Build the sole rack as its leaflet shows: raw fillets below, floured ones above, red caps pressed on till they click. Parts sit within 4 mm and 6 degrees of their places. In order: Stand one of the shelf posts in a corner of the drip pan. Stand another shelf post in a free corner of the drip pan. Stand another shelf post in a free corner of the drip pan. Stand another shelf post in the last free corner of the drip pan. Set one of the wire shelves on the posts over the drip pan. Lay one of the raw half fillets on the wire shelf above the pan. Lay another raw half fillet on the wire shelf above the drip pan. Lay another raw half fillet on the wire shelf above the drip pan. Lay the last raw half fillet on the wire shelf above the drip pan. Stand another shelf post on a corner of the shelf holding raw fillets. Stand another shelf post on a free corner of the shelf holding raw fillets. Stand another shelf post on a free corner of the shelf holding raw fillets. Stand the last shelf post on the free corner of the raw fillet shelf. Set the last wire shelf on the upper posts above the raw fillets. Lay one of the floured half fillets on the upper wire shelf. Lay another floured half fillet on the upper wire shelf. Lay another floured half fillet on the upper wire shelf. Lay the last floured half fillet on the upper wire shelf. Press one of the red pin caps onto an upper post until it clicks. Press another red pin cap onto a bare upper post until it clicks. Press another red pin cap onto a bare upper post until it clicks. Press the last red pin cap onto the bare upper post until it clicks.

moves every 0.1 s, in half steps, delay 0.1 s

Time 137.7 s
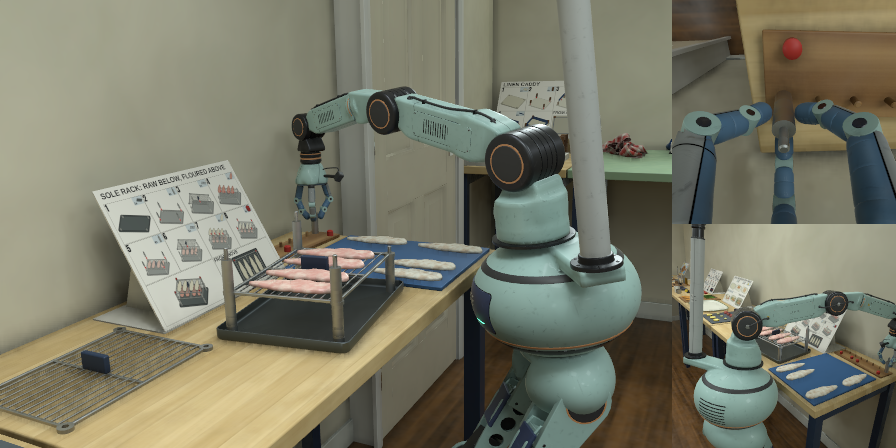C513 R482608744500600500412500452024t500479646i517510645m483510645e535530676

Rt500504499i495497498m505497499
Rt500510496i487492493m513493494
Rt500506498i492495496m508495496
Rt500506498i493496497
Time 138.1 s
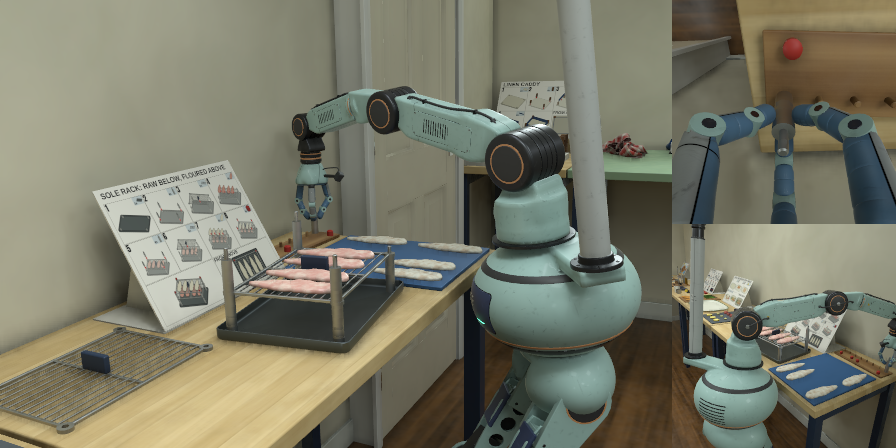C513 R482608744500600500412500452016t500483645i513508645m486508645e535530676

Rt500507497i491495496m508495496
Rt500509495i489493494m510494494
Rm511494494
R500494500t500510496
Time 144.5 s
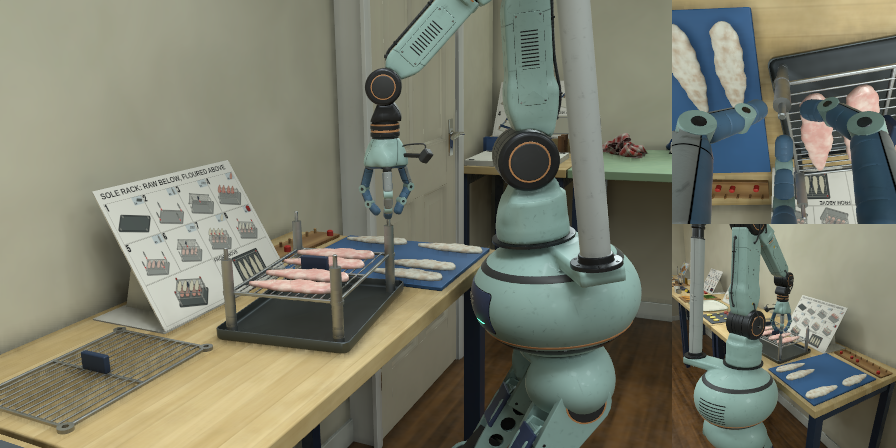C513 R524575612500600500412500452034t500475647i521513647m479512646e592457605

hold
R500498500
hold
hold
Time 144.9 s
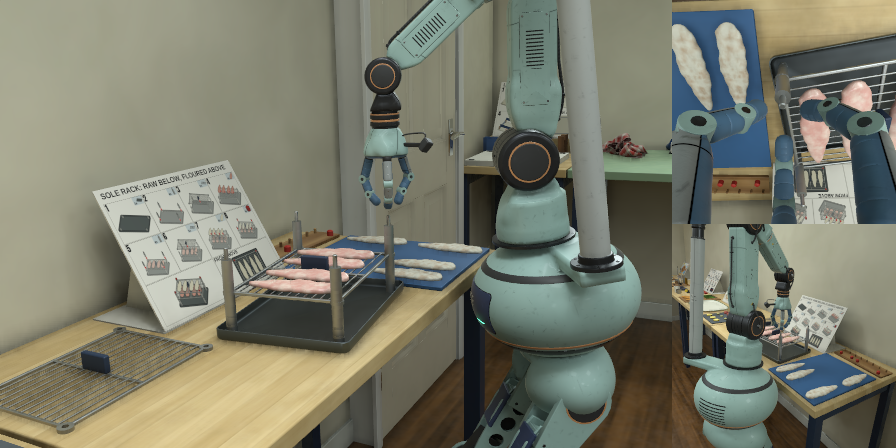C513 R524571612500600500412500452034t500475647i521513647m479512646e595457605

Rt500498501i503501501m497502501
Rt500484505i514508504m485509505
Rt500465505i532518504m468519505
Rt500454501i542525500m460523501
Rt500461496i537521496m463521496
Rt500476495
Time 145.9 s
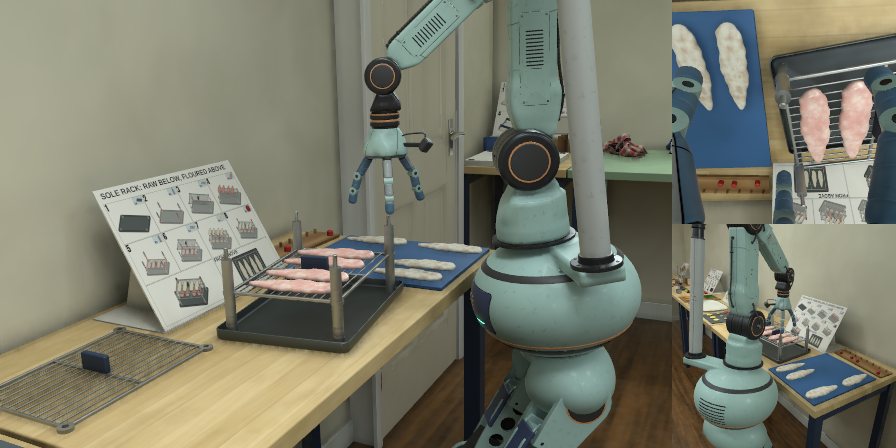C513 R524571612500600500412500452142t500417647i570540647m429541647e595457605

Rt500501500 B500501498
B501505494
B503510487
B505515479
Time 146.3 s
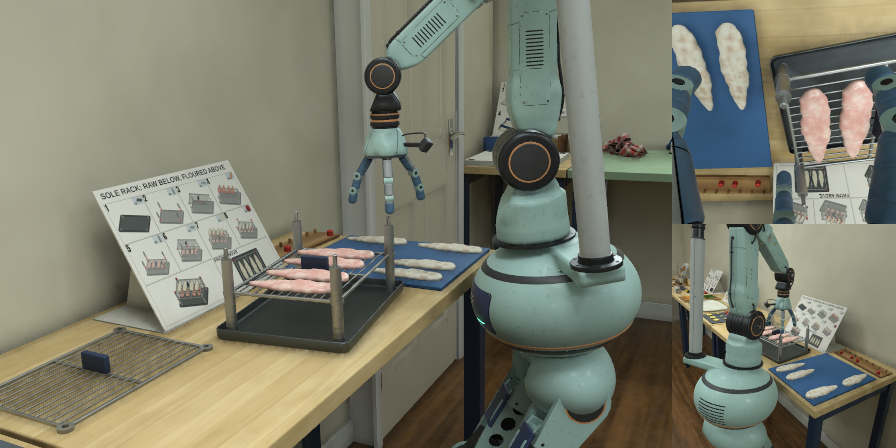C513 R524571613500600500412500452142t500418646i571540647m429541647e594457604

B507520472
B508525466
B510528461
B511531457
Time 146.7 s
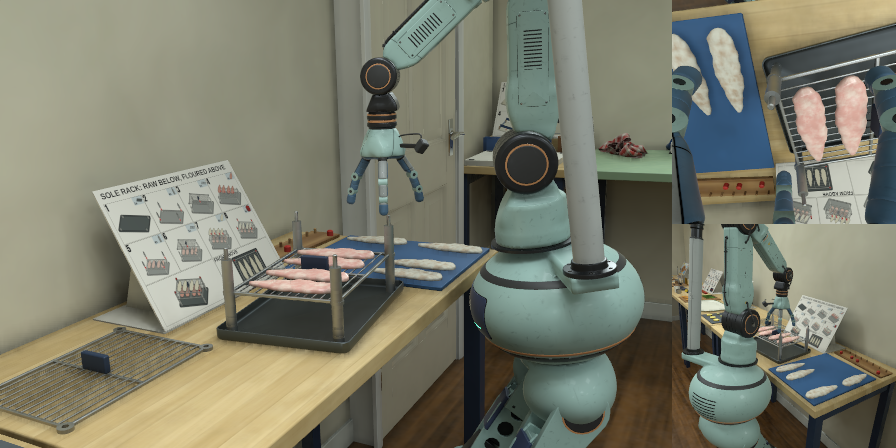C513 R522571609500600500409500459142t500418646i571540647m429541647e592457595

B512533454
B512535451
B512536450
B513536450
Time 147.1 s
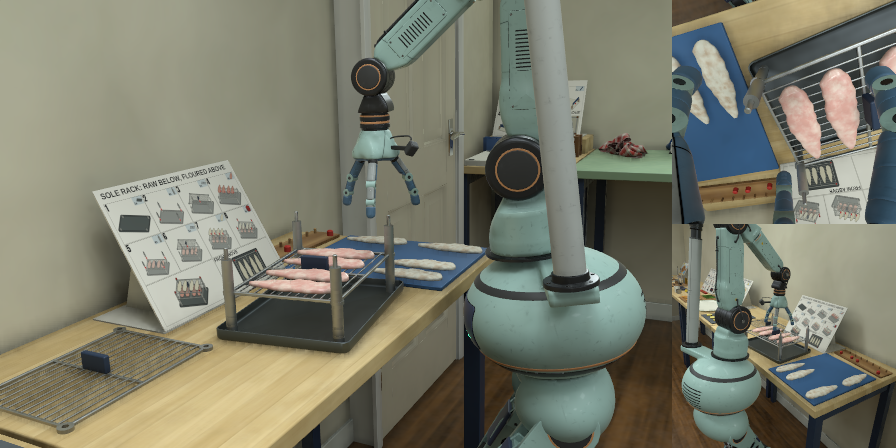C513 R518571604500600500404500473142t500418646i571540647m429541647e585457580

B513536449
B512534451
B511532455
B510529459
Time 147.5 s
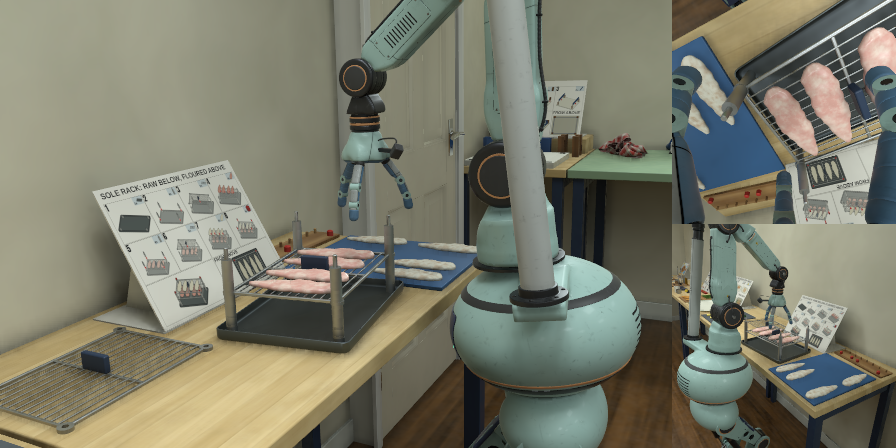C513 R512571599500600500401500487142t500418646i571540647m429541647e575457566

B509526463
B508523468
B506519474
B504513481
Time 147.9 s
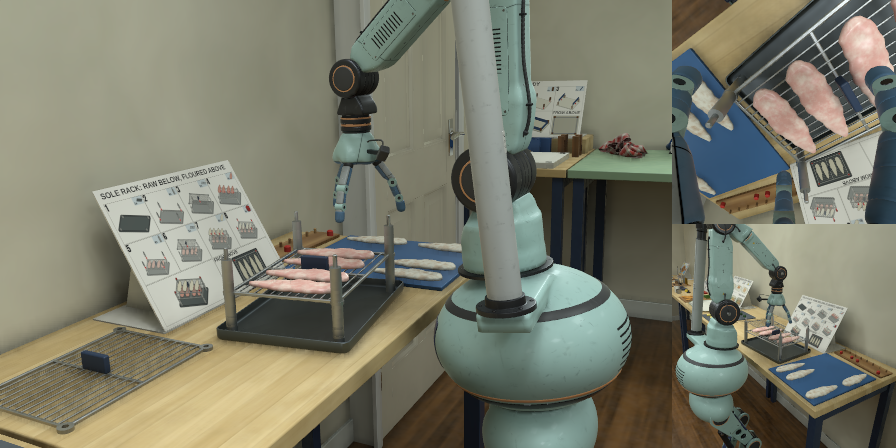C513 R508571596500600500400500499142t500418646i571540647m429541647e567457556

B503508488
hold
hold
hold
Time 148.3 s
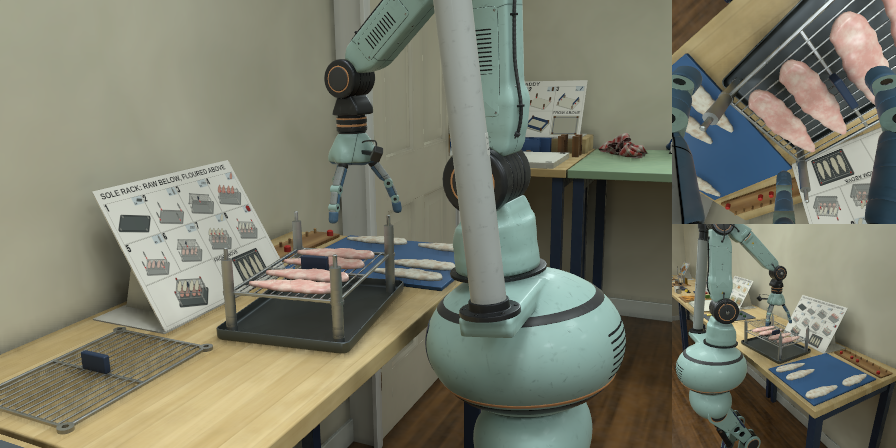C513 R507571595500600500400500503142t500418646i571540647m429541647e564457553

hold
hold
hold
hold
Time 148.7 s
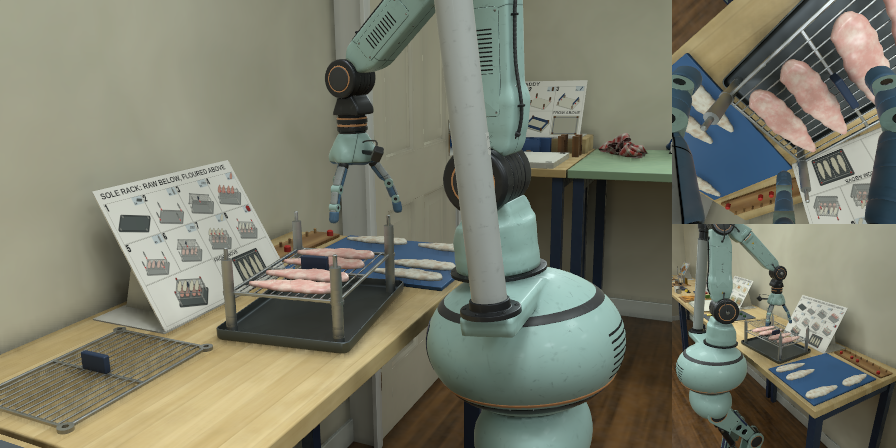C513 R507571595500600500400500503142t500418646i571540647m429541647e564457553

hold
R486494486500496500500t500512500i490494500m510494500
R468490471500490500500
R443492451500484500500t500511500i491495500m509495499
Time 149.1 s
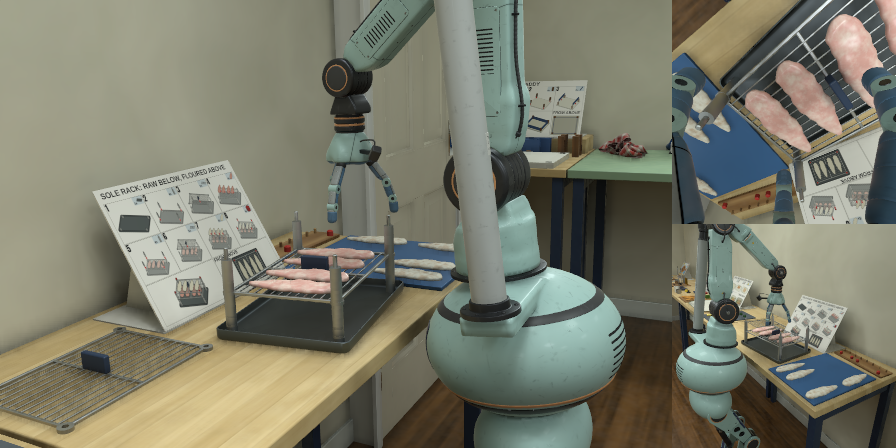C513 R505571593500600500400500501135t500424647i565537647m434538648e564457553

R424498433500478500500t500507500i491495499m508496499
R412502422498476501500t500506500i491495499m509495499
R408506417498474501500t500505500i491495500m510494500
R408508417498474501500t500506500i490494500m510494500
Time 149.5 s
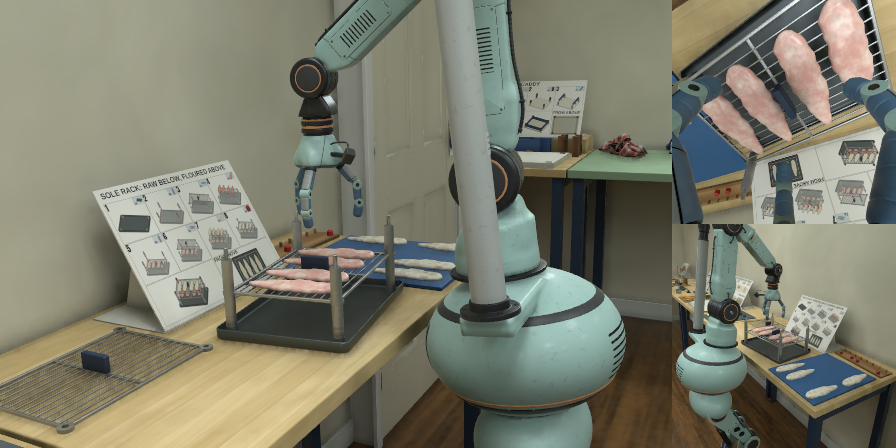C513 R488570578501600500401501484111t500435647i554531646m446532647e559458558

R408510417498474501500t500507500i489494500m510494500
R407512418497474502500t500508500i490494500m510494500
R407512418497472502500t500508500i490494498m510494499
R406516421498472501500t500508499i489494493m510494494
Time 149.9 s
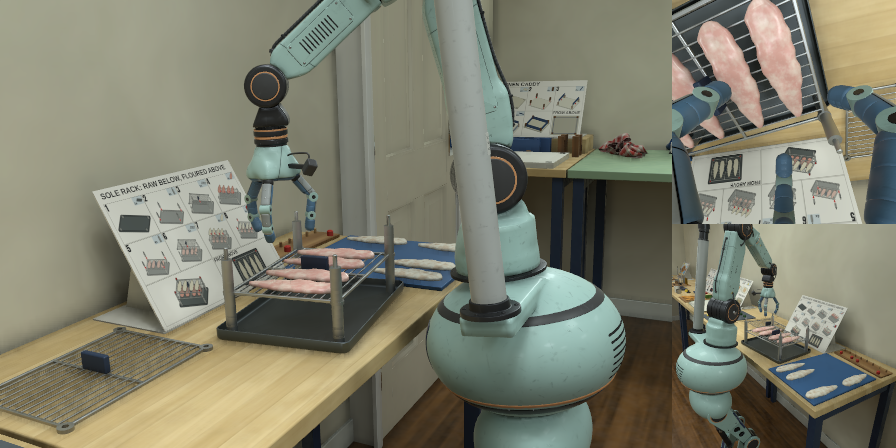C513 R468573560501600500406501465088t500443647i543524647m457525647e543460561

R403520423498472501500t500508500i489494491m510494491
R402526429497472502500t500508500i489494488m511494487
R400532432497472502500t500512495i491495492m510494491
R398536441499472503500t500512492i497498495m504498495
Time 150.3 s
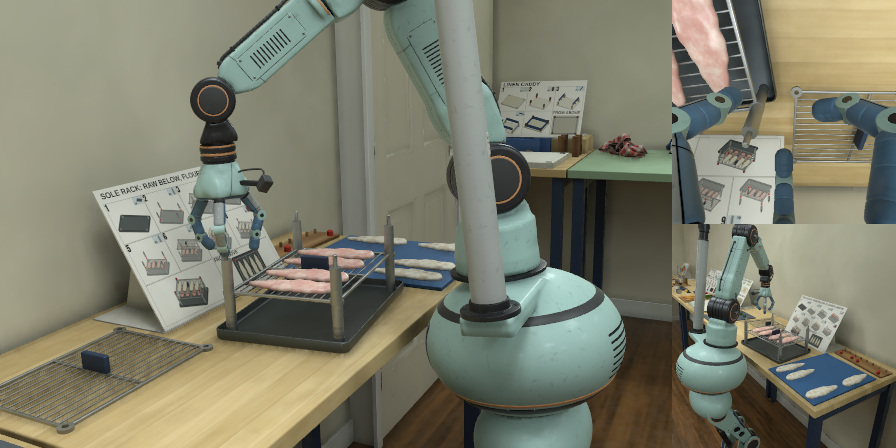C513 R447577543501600500416501446060t500453647i528516636m471517636e523467556

R396542445499472503500t500512488i498499498m503498498
R396548449498472501500t500512490i498499499
R393554456497472502500t500507498i495497498m505497498
R393558463498472504500t500497504i499499500m501499500
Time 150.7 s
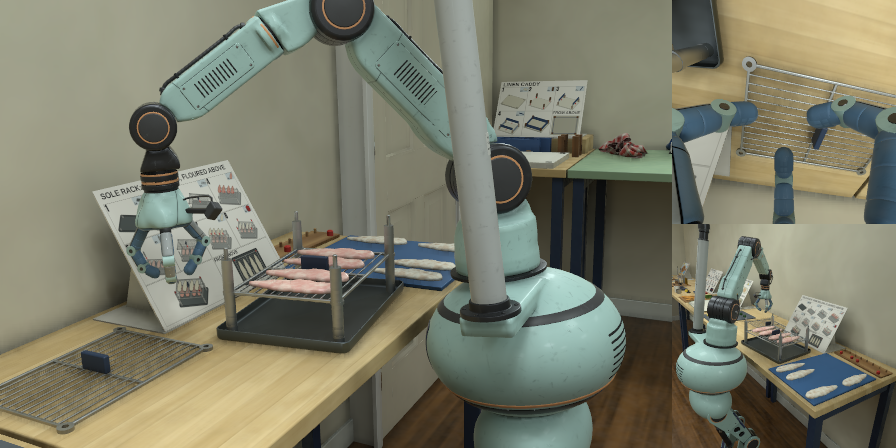C513 R426587531501600500429501430043t500469634i525514632m475514632e503480549

R395564469499472503500t500498500
R401566477499472503500t500501496m499501501
R408564485499476503500t500504495
R430552492499482503500t500504497
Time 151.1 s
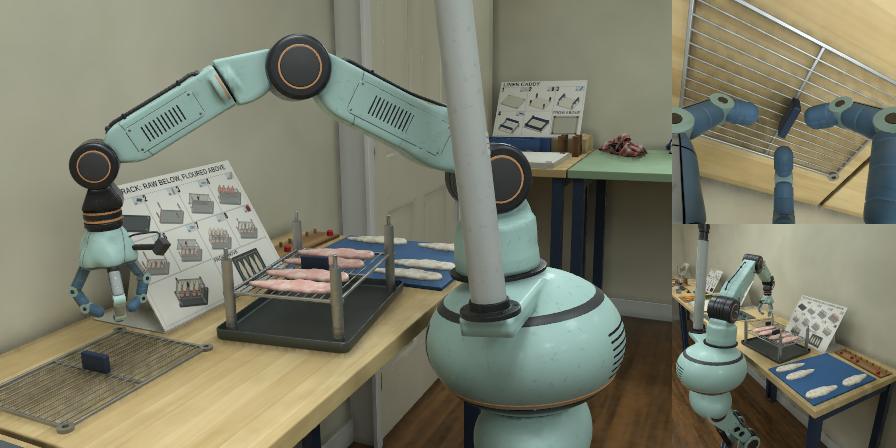C513 R404600525501600500445501417041t500469634i524513632m476514632e485502543

R455536497499488503500t500502499i495497498m505497498
R477518501i500501500m499500500
R492506503499498503500m499500500
Ri502502501
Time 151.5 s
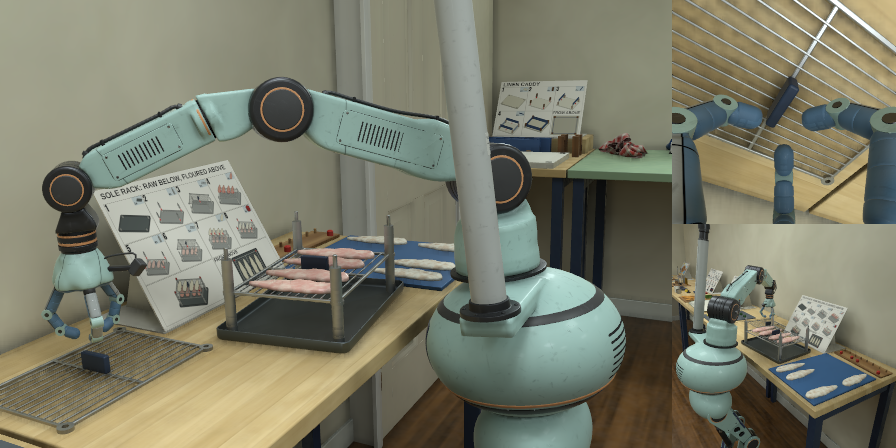C513 R396607524500600500451500413037t500471632i522513632m478513632e477518541

hold
R498504501
R497520499
R496540501
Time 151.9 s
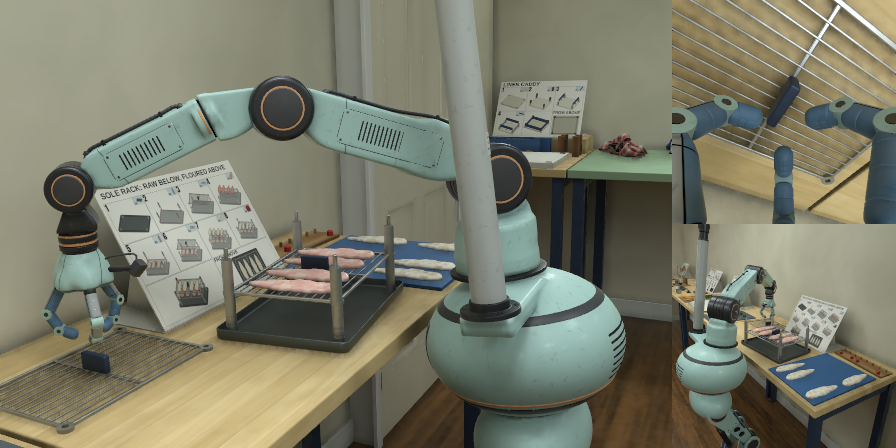C513 R395608524500600500451500413040t500472632i524514632m476514632e477518541

R498558501
R498564501
R500554500
R500536500t500506500i496497500m504498500
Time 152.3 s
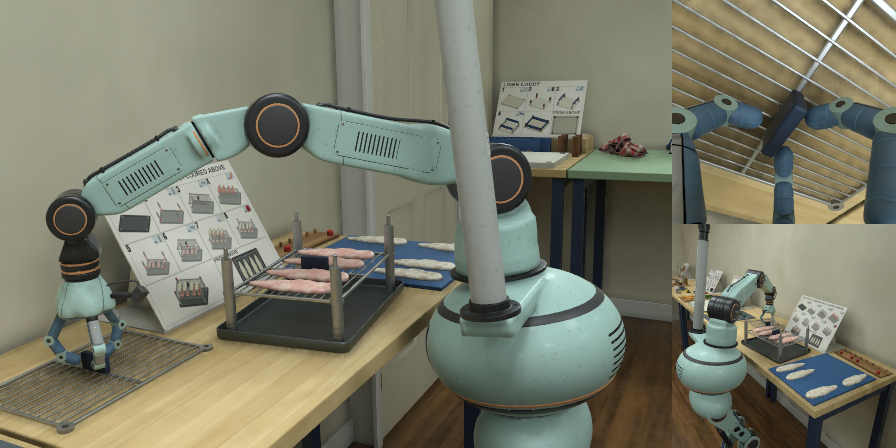C513 R395620524500600500451500413040t500472632i524514632m476514632e475524541

R500520500
R502510499
R502510499t500502501i496498501m503498501
R502512499t500501501i496498500m503499501
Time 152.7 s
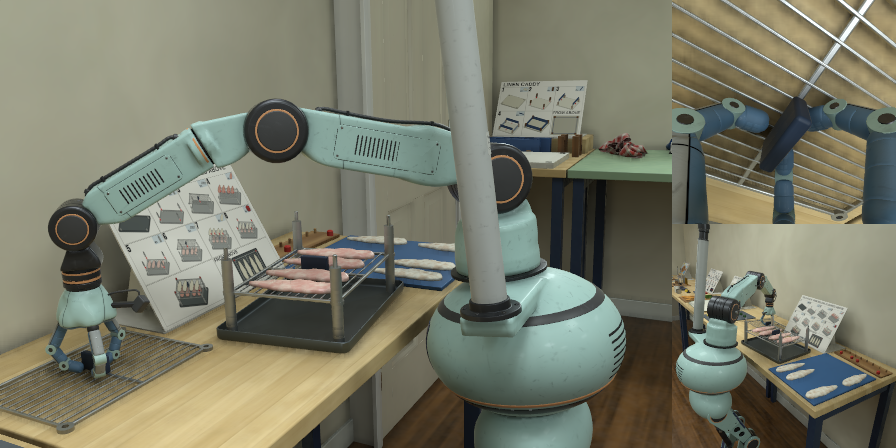C513 R395622524499600500451500413030t500477631i520511632m479512631e474527541

Rt500502501i496498500
Ri500500499m503499502
Rt500502502i501500500m503498502
Rt500502502
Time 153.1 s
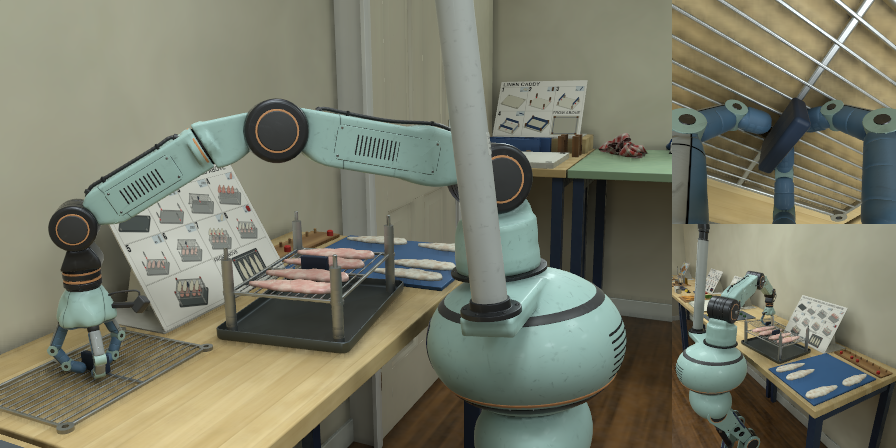C513 R395622524499600500451500413025t500480631i519511633m483510631e474526541

Rt500502501m498500501
Rt500503501
hold
R502508499
R502508499499500498500t500497501i499500500m499500501
R502506499t500502499i493496496m505496498
Rt500506496i487493492m511493493
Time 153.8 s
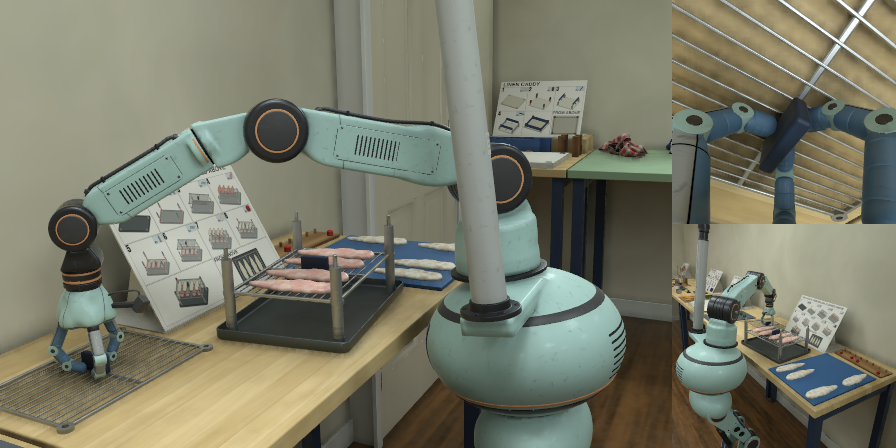C513 R395622524499600500451500413022t500484631i519511632m484510631e474526541

R500504500t500510494i484491488m515491490
Ri485492490m511492492
Rt500511494i486492491m507492495
Ri488492492m503492497
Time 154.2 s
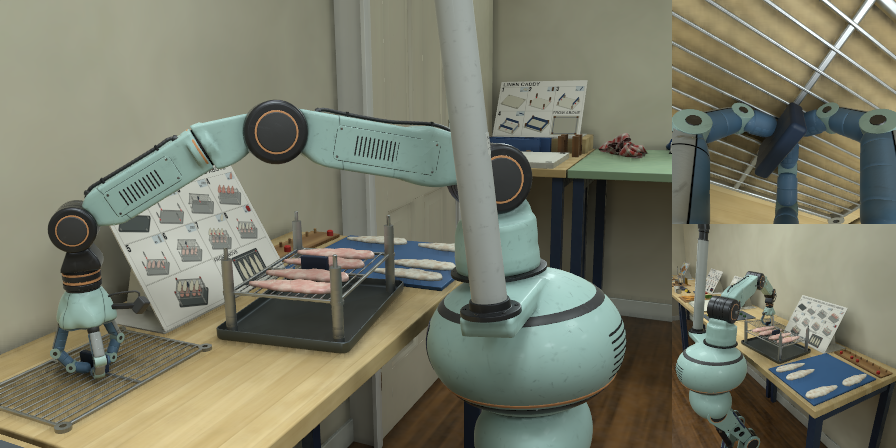C513 R395623524500600500452500413013t500485630i514509630m493509627e474527541

Rm502492498
Rm502491497
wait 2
R500496500t500511493i489491491m501490497
R500488500
R500472500
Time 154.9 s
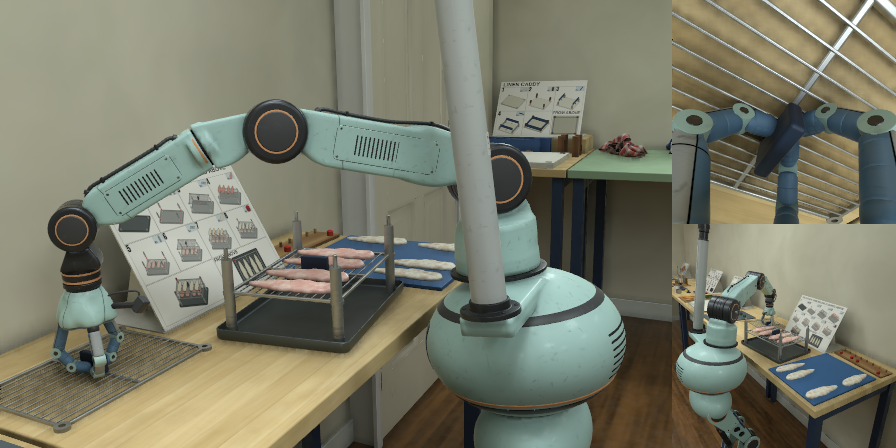C513 R395623524500600500452500412012t500485631i514509631m493508628e474527541

R500454500
R503424501t500512491i495490494m501490496
R504402499i498490496
R506390498
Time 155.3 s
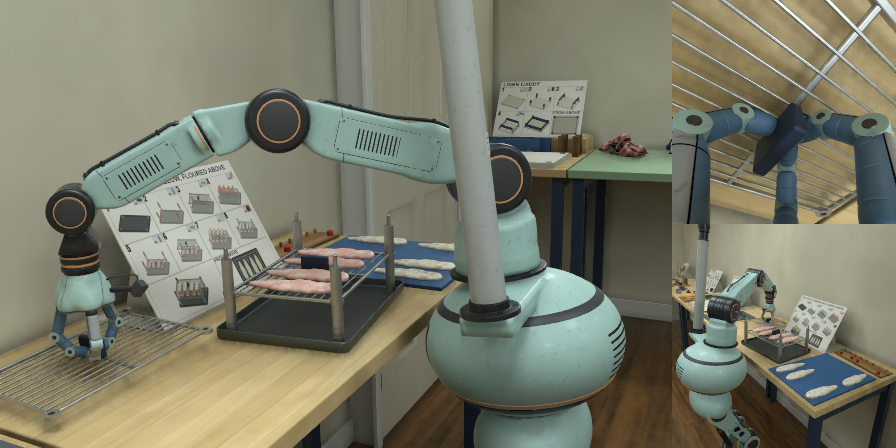C513 R395613524500600500451500413009t500484632i508508628m493507629e476521542

R509390496
R513390494i499490497m500489496
R518390491
R523392487499498498500t500513490i500490497
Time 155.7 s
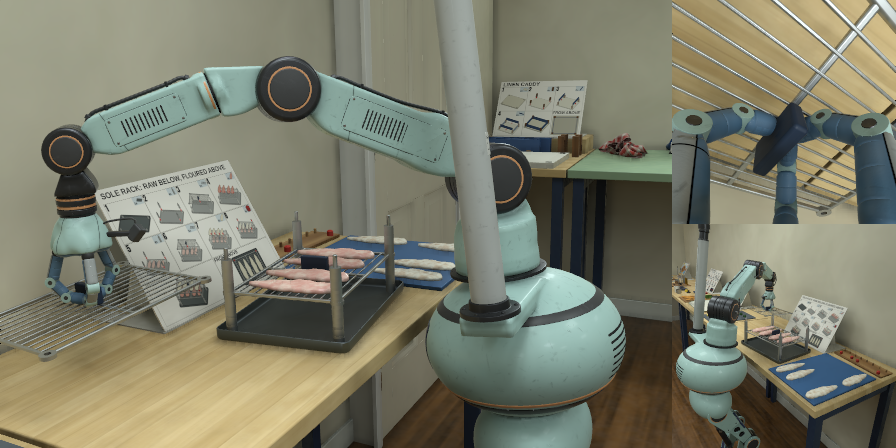C513 R397590523500600500451500413009t500484632i508508629m493507629e481509542

R532394483
R545402477i501490497m499489496
R555412471500498500500
R571432462t500513489i502490498
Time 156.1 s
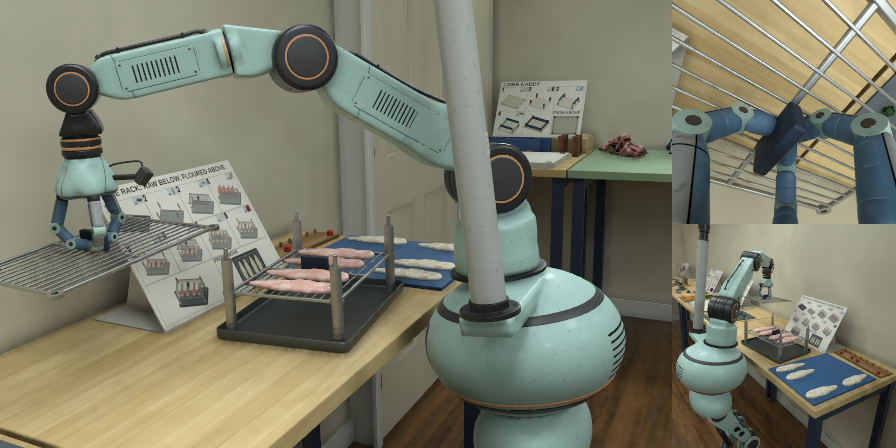C513 R404567520500600499452499412009t500484632i508508629m492507629e489497541

R584454456502498499500
R596478457502496499500
R600498467i503490499m498489497
R602510494499496498500
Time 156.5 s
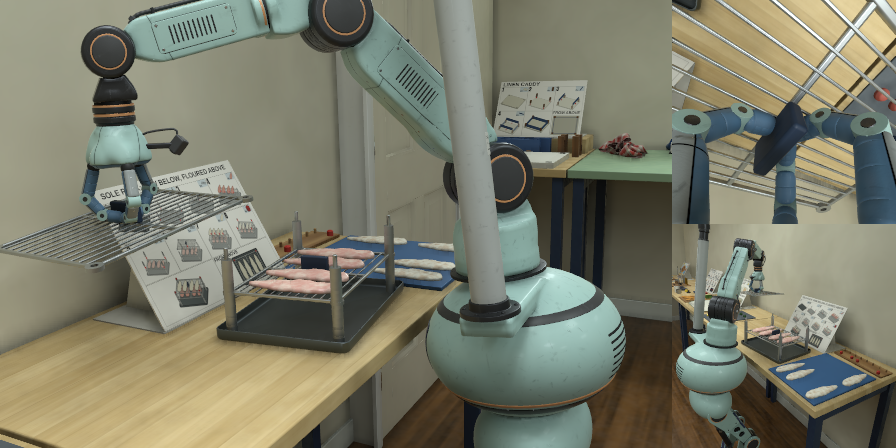C513 R421557511499600500454500411009t500483631i509507629m492506629e503481541

R600516524499496498500
R593516549499496498500
R585516566
R574516575501496497500t500514488m499490496
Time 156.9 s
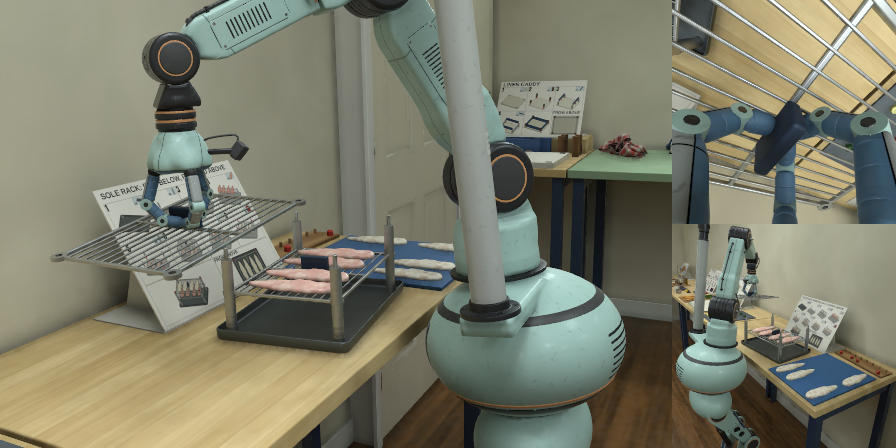C513 R442560515499600499456499410010t500483632i509507630m492506630e520469547

R569516581
R564516585502496499500
R562516589
R557516589502498499500
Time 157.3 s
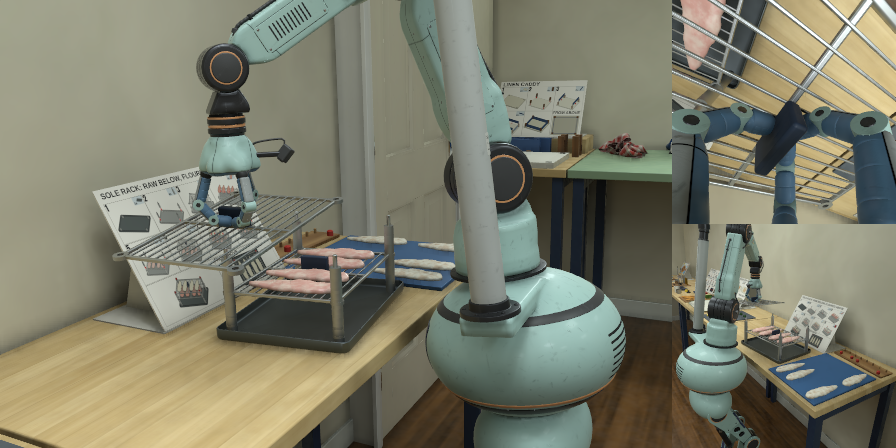C513 R458565532500600499459499409010t500483631i510507630m492506629e534462555

R554514591502496499500
R551514594
R551514594502498499500
R549514595502498499500
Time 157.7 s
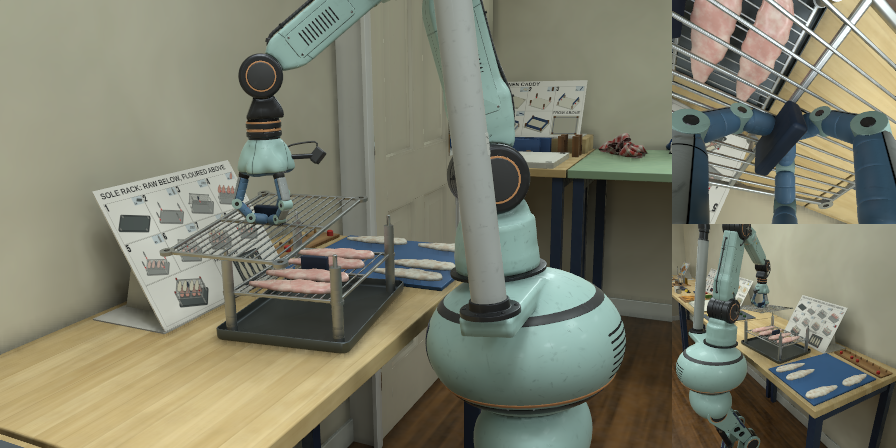C513 R470568552500600499461499408010t500483631i510507630m492506629e545460560

R547514596502496499500
R544514595
R541514593502498499500
R530510574502498499500
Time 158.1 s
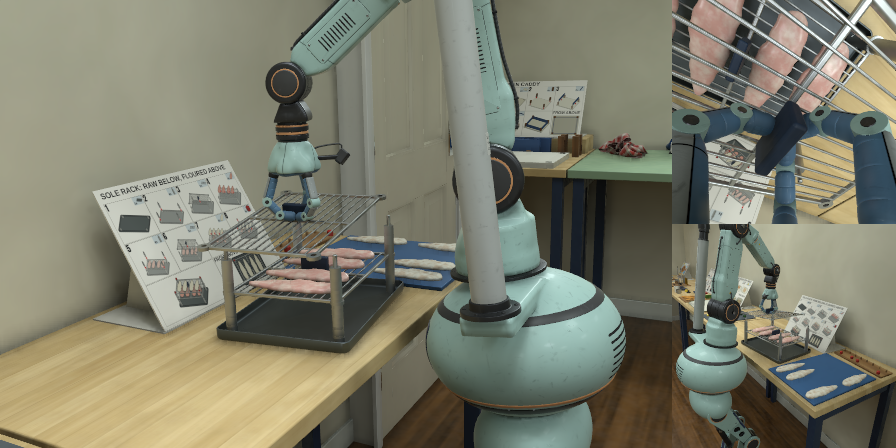C513 R480572573500600499463499407010t500483631i510507630m492506629e551459561

R522506550
R509502525
hold
hold
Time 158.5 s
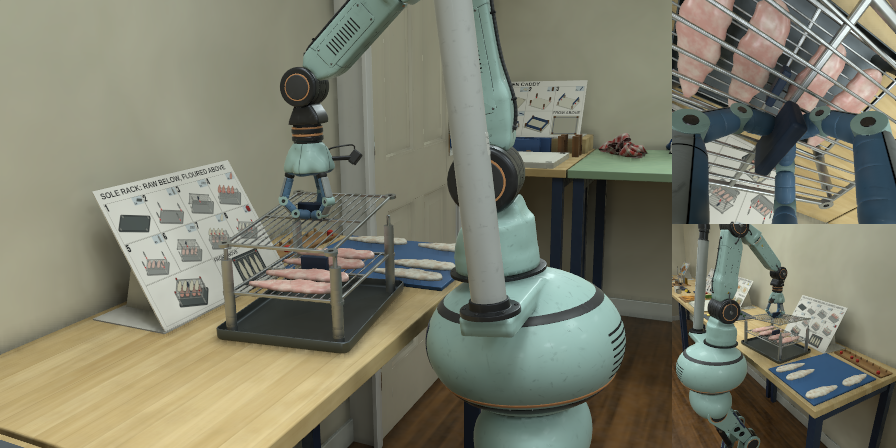C513 R486574585500600499464499407010t500483631i510506630m492506629e551458561

hold
R500498500498498501500
R500500500497498502500
R500502500497498502500
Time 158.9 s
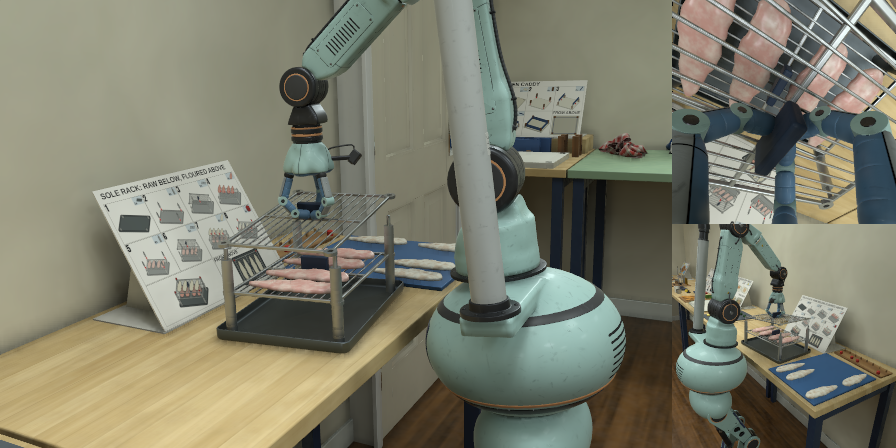C513 R485574585500600499464499407010t500483631i510507630m492506629e551459561

R500502500497498502500
R500502500494498502500
R500502500494498502500
R500502500494498502500
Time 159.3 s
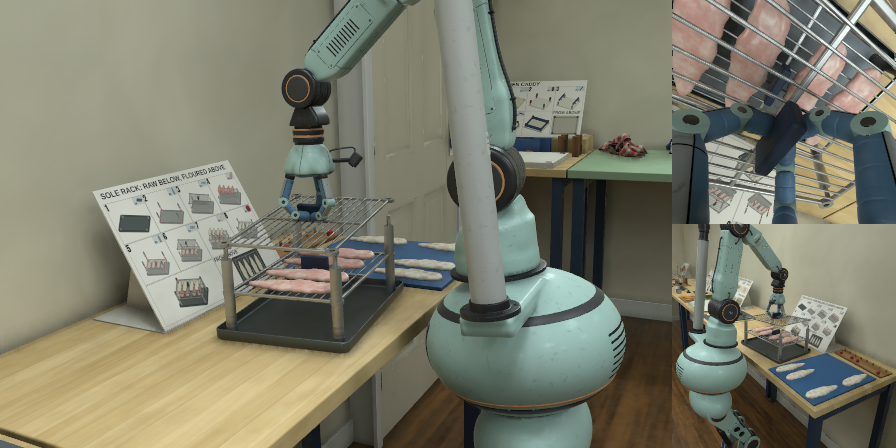C513 R485575585498600495466495406010t500483631i510507630m492506629e550459562

R502502499
R502502499497498502500
R500502500495498503500
R500502500494500502500
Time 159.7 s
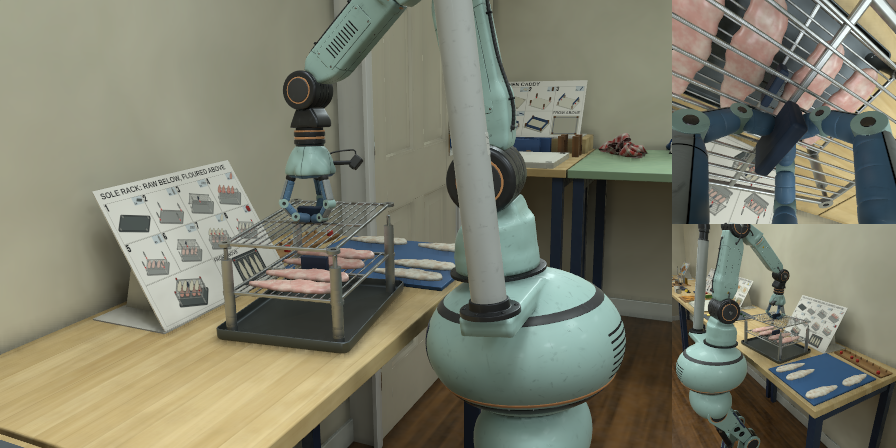C513 R485576585497600491467491406010t500483631i510507630m492506629e550459562

R500502500496500501500
R500500500498498501500
hold
hold
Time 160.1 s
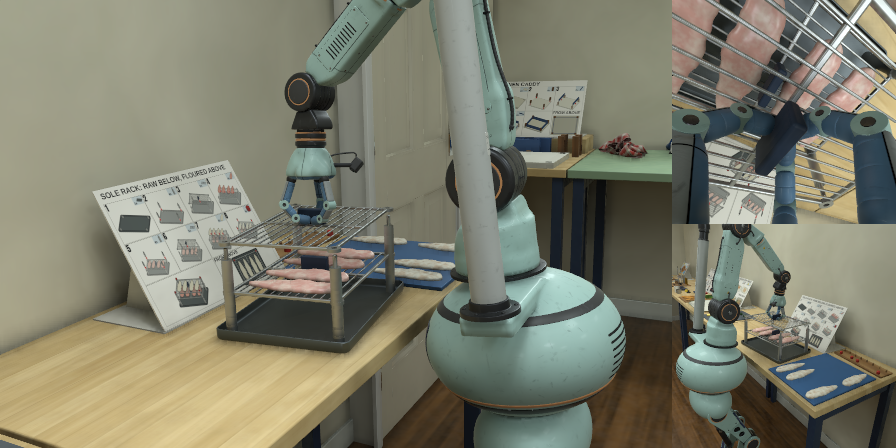C513 R485577585496599488468488406010t500483631i510506630m492506629e549459563

R502500499
R502502499
R502506499
R502510499
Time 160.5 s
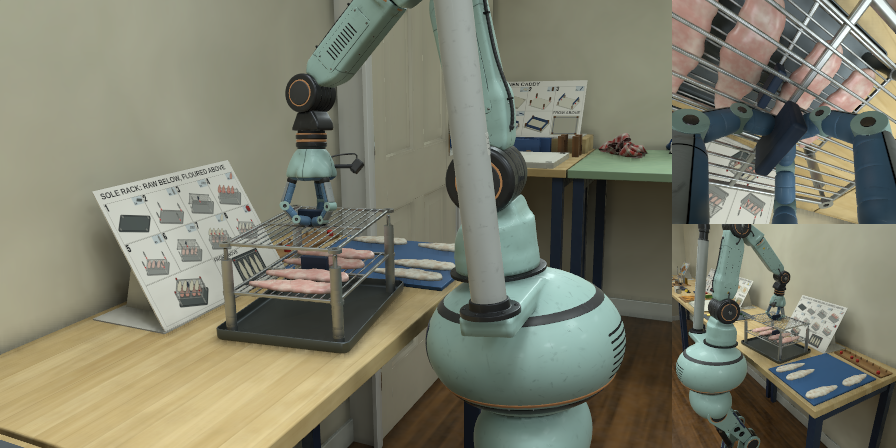C513 R486578585496599488468488406010t500483631i510506630m492506629e549459563

R500516500500502500500
R500518500
R501520502
R500518500
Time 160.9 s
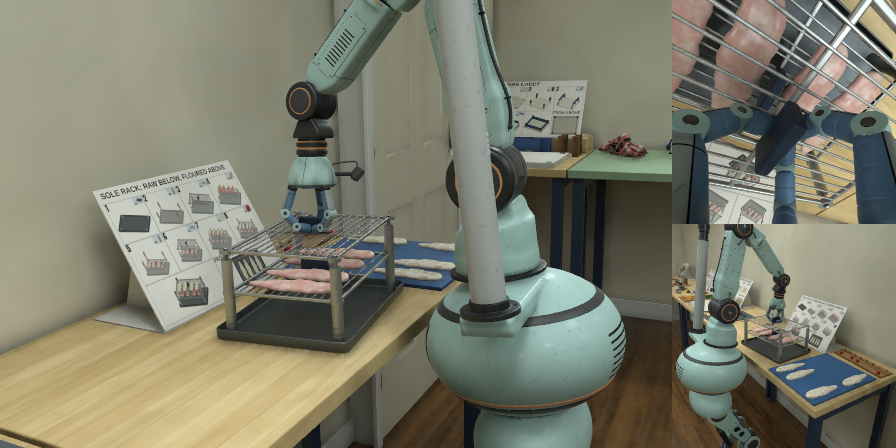C513 R486582584496599488467487406010t500483631i510506630m492506629e546460564

R500510500
hold
hold
hold
R500500500t500508494i500497499m501497498
